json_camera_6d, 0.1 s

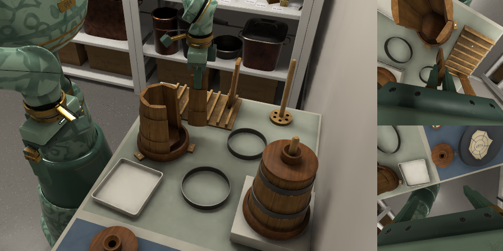R -247 63 724, 0 73 69, -38 64 -67, 110. L 26 -120 1006, 0 75 66, 13 -65 75, 11. Base. Camera 796, 0 -72 -69
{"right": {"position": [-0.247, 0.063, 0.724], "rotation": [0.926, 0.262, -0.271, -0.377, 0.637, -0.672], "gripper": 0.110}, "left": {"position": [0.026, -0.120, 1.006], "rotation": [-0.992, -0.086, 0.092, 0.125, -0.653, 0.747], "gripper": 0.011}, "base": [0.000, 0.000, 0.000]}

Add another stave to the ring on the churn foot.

{"right": {"position": [-0.248, 0.063, 0.724], "rotation": [0.926, 0.262, -0.271, -0.377, 0.637, -0.672], "gripper": 0.110}, "left": {"position": [0.009, -0.105, 0.990], "rotation": [-0.981, 0.134, -0.141, -0.194, -0.641, 0.742], "gripper": 0.000}, "base": [0.000, 0.000, 0.000]}
